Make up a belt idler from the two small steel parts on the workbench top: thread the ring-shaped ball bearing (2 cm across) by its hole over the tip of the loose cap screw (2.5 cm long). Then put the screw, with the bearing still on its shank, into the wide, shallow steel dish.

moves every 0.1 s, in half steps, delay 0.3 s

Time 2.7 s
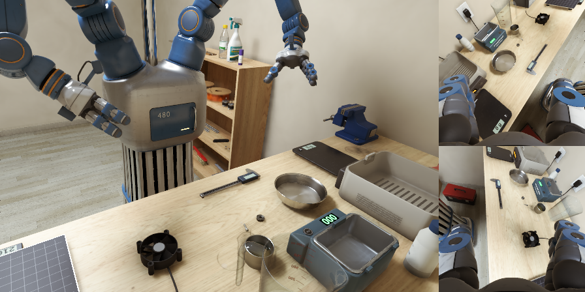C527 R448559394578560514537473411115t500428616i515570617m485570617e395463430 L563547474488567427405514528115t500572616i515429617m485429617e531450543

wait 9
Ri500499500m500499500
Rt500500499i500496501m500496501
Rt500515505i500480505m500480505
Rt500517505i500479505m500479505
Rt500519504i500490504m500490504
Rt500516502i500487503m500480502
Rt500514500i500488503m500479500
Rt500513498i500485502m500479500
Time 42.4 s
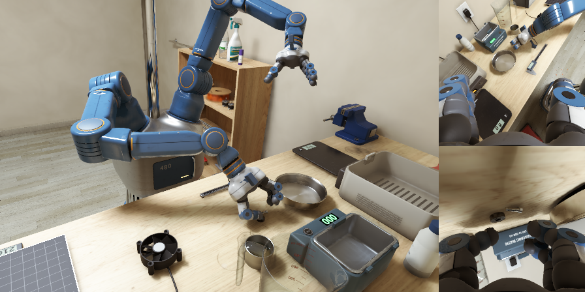C527 R539613391566564461570465562036t500470608i515529609m485529609e426581411 L563547474488567427405514528115t500572616i515429617m485429617e507494557

R489456505e494496498
R496458502501498503500e501482498
R499476497505494513500
R501496496509488523500
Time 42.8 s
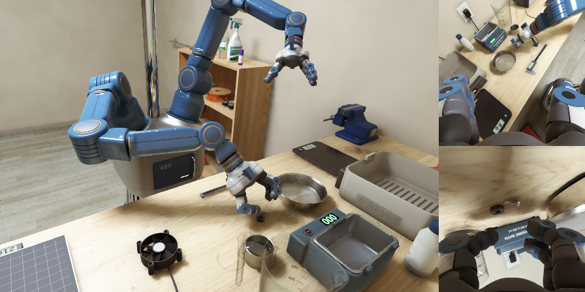C527 R537608392566564461570465562036t500470608i515529609m485529609e425582411 L563547474488567427405514528115t500572616i515429617m485429617e508493557

R500504493510486528500
R502506494511484530500
R502504494511484530500e543466512 Le500502500
R502504494510484528500
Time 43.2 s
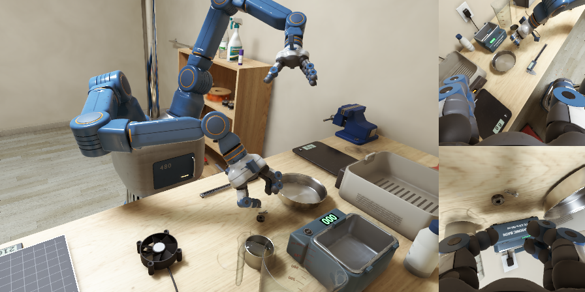C527 R537605391559575470570472566036t500470608i515529609m485529609e429574412 L563547474488567427405514528115t500572616i515429617m485429617e508493557

R503504492510484528500
R503506492510484528500
R502506494510484528500
R502504494510486528500
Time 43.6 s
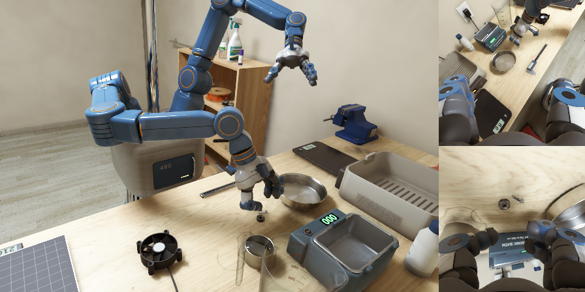C527 R538606390546587481567480572036t500470608i515529609m485529609e436570414 L563547474488567427405514528115t500572616i515429617m485429617e508493557

R499502497505492518500
R500502500501498506500
R497500498
hold
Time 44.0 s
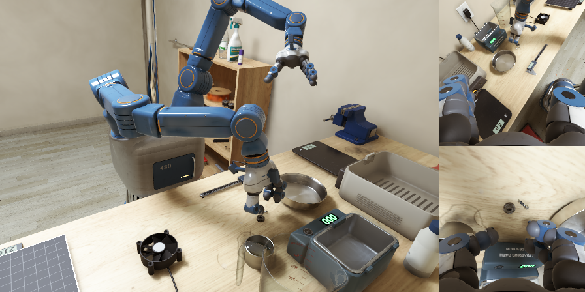C527 R539607389529596493562488578036t500470608i515529609m485529609e450566420 L563547474488567427405514528115t500572616i515429617m485429617e507493557

hold
hold
hold
hold
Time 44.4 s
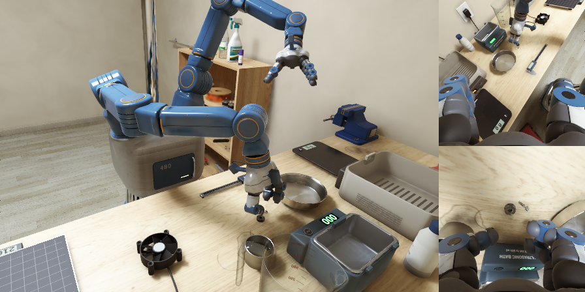C527 R538607389528596493562488578036t500470608i515529609m485529609e452565421 L563547474488567427405514528115t500572616i515429617m485429617e508493557

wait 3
Rt500498507i500491502m500491502
hold
Rt500497507i500491502m500491502
Rt500497504i500491501m500491501
Ri500491500m500491500
Rt500498501i500491500m500491500
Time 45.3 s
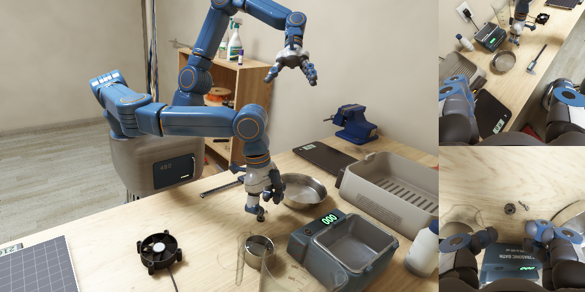C527 R538607388528596492562488578032t500468613i515523612m485523611e452565421 L563547474488567427405514528115t500572616i515429617m485429617e508493557

Ri500491500m500491500
Ri500491499m500491499
Ri500490498m500491499
Ri500489496m500491498
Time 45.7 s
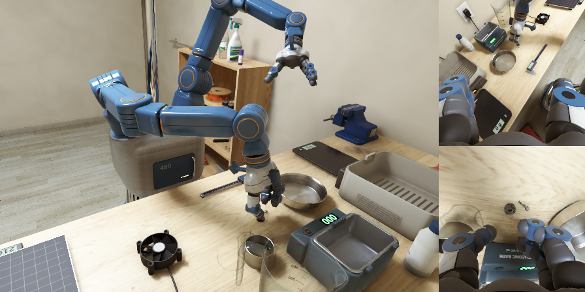C527 R538607388528596492562488578027t500466616i515516612m485516612e452565421 L563547474488567427405514528115t500572616i515429617m485429617e508493557

Ri500489494m500491498
Ri500488492m500491497
R499500502499498502500i500488491m500491497
R499498504493486503500i500489491m500491496
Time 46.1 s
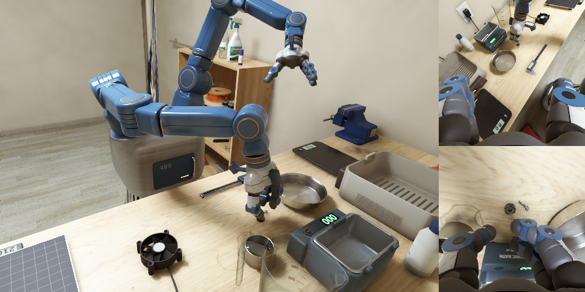C527 R538607388528596492562488578019t500466616i515506612m485507612e452565421 L563547474488567427405514528115t500572616i515429617m485429617e508493557

R499496509488474504500i500490490m500491496
R498496511484470506500i500490490m500491496
R498498511484468506500i500491489m500494498
R499496509484468506500i500492490m500498500
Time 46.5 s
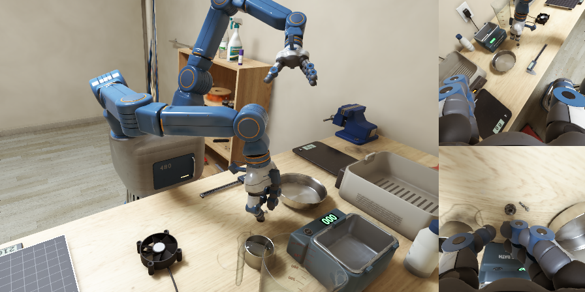C527 R538607389527596492559490580008t500466616i515494603m485498609e452565421 L563547474488567427405514528115t500572616i515429617m485429617e508493557

R497496508484468506500m500500501
R498496511486468507500
R498498511486470507500
R498498511484470506500
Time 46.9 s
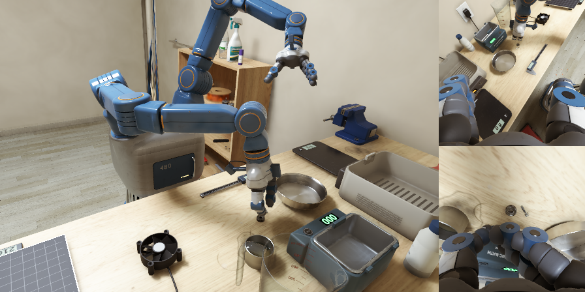C527 R538606391526596486538503592000t500466616i515484593m485491607e450564421 L563547474488567427405514528115t500572616i515429617m485429617e508493557

R496496509484468506500
R496496509484468506500
R498498511484468506500
R498498511484470506500
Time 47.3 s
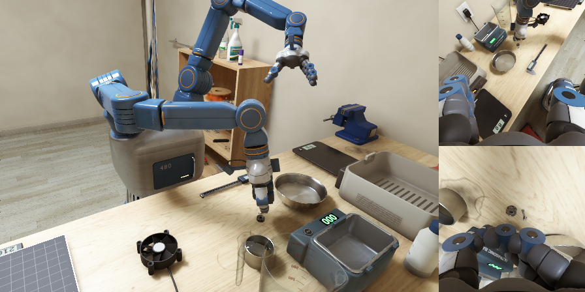C527 R538606393525595481515516598000t500466616i515481589m485492608e449563420 L563547474488567427405514528115t500572616i515429617m485429617e508493557

R499496509484470506500
R498496511486468507500
R498496511486468507500
R496496509484468506500e487502494
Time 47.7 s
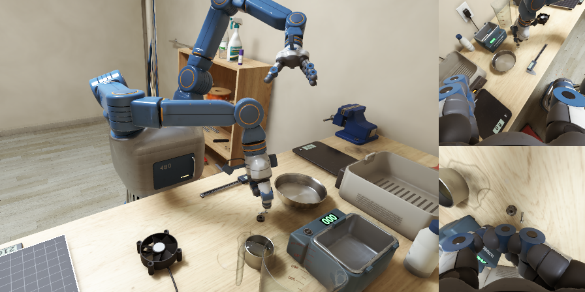C527 R537605395526593475491528596000t500466616i515481588m485492608e446561419 L563547474488567427405514528115t500572616i515429617m485429617e508493557

R496496509484470506500
R498498511484470506500
R499498509484468506500
R498496511486468507500
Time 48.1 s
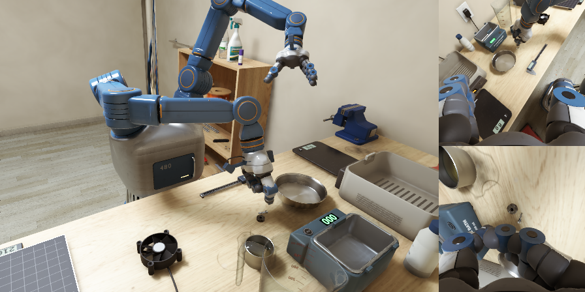C527 R536605397528592471467538586000t500466616i515481588m485492608e444560418 L563547474488567427405514528115t500572616i515429617m485429617e508493557

R496496509487472505500
R498498506491482503500
R499500502
hold
